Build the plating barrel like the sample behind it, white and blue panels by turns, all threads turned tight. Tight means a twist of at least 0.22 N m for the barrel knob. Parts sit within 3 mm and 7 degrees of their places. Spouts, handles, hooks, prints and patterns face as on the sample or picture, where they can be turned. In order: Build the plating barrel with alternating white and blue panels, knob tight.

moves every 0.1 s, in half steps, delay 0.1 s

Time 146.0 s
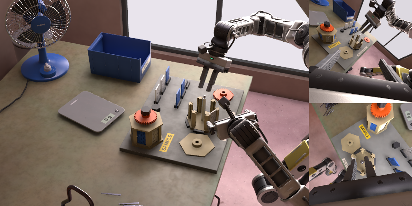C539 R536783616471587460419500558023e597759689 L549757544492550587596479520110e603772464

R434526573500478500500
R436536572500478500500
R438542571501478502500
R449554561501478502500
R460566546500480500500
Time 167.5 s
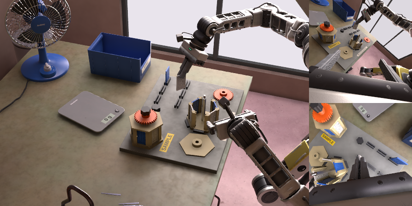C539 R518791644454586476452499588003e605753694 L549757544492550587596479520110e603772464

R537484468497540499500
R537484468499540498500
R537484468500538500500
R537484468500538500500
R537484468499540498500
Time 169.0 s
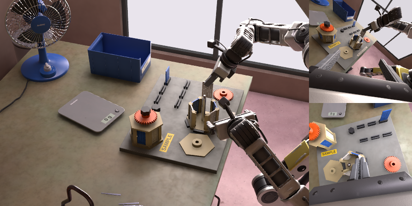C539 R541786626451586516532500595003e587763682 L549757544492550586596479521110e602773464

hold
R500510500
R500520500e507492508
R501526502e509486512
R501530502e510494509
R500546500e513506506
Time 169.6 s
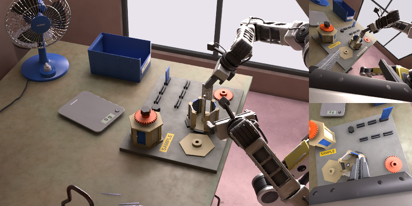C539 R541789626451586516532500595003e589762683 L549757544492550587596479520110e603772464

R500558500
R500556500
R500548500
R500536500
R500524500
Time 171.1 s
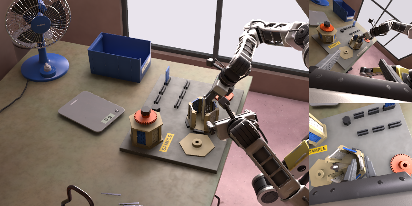C539 R541805626451585517532500595023e593765684 L549757544492550587596479521110e603772464

R484470519500476500500
R476478531499468498500
R471486537499464498500
R468492540500464500500
R467496543500464500500
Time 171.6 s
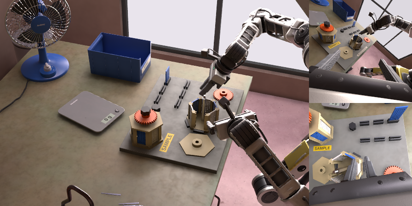C539 R536798632449586506511500599023e599755692 L549757544492550587596479520110e603772464

R468498545500462500500
R466498545500462500500
R466498545500464500500
R466498545500464500500
R469498546499462503500
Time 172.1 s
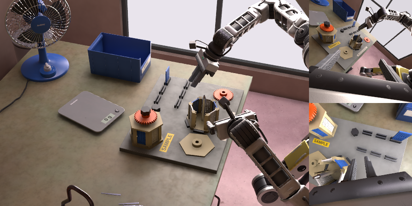C539 R528797643451586489477500597023e609743697 L549757544492550587596479520110e603772464

R468498545499462503500
R468500545501464502500
R468500545500462500500
R471500546502462499500
R469498546502462499500
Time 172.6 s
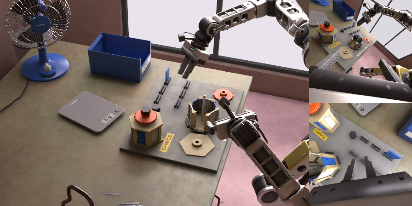C539 R519797656457586472446500584023e610742697 L549757544492550587596479521110e603772464

R468498545500462500500
R471500546501462502500
R471502546501464502500
R471504546502464499500
R472506545502464499500
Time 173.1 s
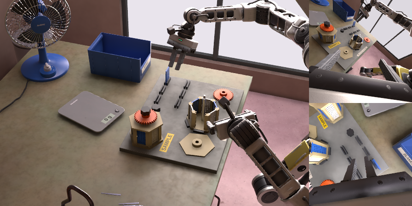C539 R511797668468586459421500561023e600750693 L549757544492550586596479521110e603772464

R474510542501464502500
R482524531501466502500
R491542516502474499500
R498548507502484499500
R501540504
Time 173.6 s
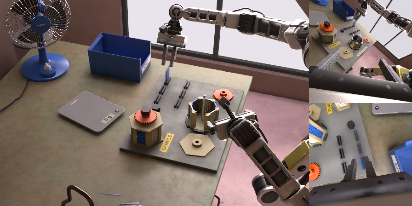C539 R505802677482585451406500534023e584755682 L549757544492550586596479521110e603772464

R501524502
R500510500
hold
hold
hold
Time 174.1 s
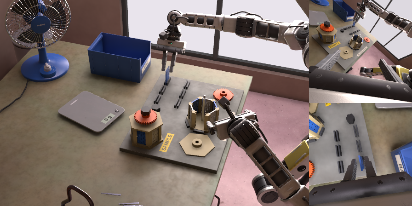C539 R505808677484586451405500532023e582756681 L549757544492550586596479521110e603772464

R501500502500500500477
hold
R500500500
hold
R500490500
R500472500
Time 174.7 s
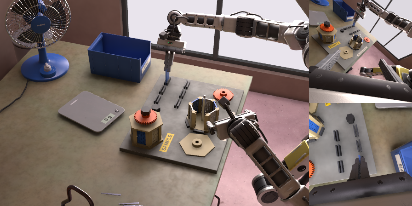C539 R505808677484586451405500532003e583756681 L549757544492550587596479520110e603772464

R502456489500508500500
R509452469500522500500
R517454450500532500500
R523458437500538500500
R526462428498538501500
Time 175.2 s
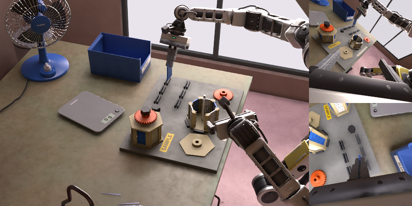C539 R508796670475586455412499548003e591753688 L549757544492550587596479520110e602772464

R528466423498538501500
R528468423497538499500
R528468423497540499500
R529468425500540500500
R529466425500540500500
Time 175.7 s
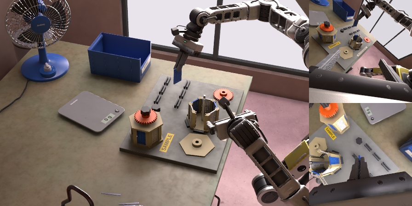C539 R515788650461586467435500576003e603746695 L549757544492550587596479520110e602772464

R527466425497540499500
R527466425497540499500
R527466427500540500500
R529468426500540500500
R529470426499540498500e429522457
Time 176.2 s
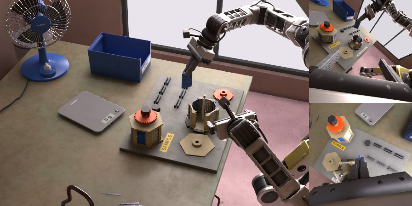C539 R523778630451586483466499594003e598749692 L549757544492550586596479520110e602772464

R528472429499540498500
R527474432500540500500
R528482433500540500500e419508429
R528492440500540500500e428492429
R523508448500540500500e441482441
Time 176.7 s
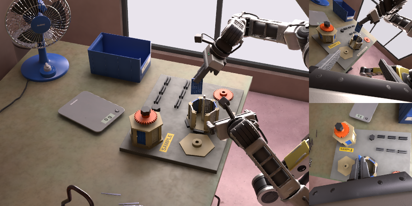C539 R530772611448586502502500600003e577753677 L549757544492550586596479521110e603772464

R517530461498538501500e458480454
R510554481499532498500e479490474
R505562496499522498500e494490496
R501550502498514501500e500490500
R501532502e501492504
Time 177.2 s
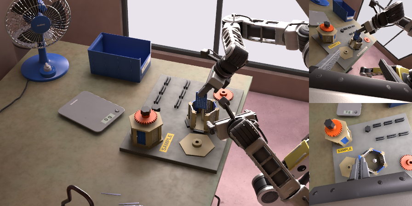C539 R533783605451586516530500595003e568750667 L549757544492550586596479520110e603772464

R500514500500502500500e500494504
hold
hold
hold
R502508499499500498500
R502518499
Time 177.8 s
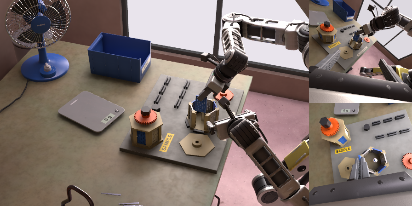C539 R533786605451585516532500595003e568748667 L549757544492550586596479521110e602773464

R502528499499500498500
R502534499
R500546500
R500556500
R500556500
